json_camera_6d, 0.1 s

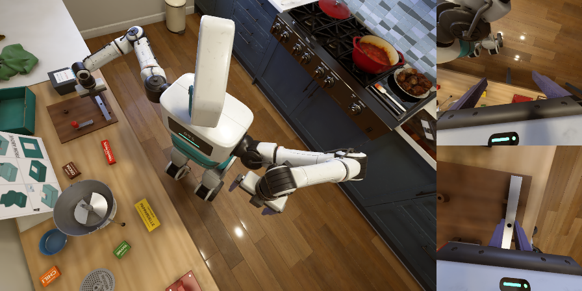R -675 -238 1167, -16 41 90, 83 -44 35, 25. L 105 191 711, -16 41 90, 82 56 -11, 128. Base. Camera 1089, 16 -41 -90
{"right": {"position": [-0.675, -0.238, 1.167], "rotation": [-0.534, -0.800, 0.273, 0.830, -0.435, 0.349], "gripper": 0.025}, "left": {"position": [0.105, 0.191, 0.711], "rotation": [0.549, -0.718, 0.428, 0.820, 0.562, -0.111], "gripper": 0.128}, "base": [0.000, 0.000, 0.000]}

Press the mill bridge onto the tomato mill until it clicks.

{"right": {"position": [-0.673, -0.242, 1.157], "rotation": [-0.535, -0.800, 0.273, 0.830, -0.436, 0.349], "gripper": 0.000}, "left": {"position": [0.105, 0.191, 0.711], "rotation": [0.549, -0.718, 0.428, 0.820, 0.562, -0.111], "gripper": 0.128}, "base": [0.000, 0.000, 0.000]}
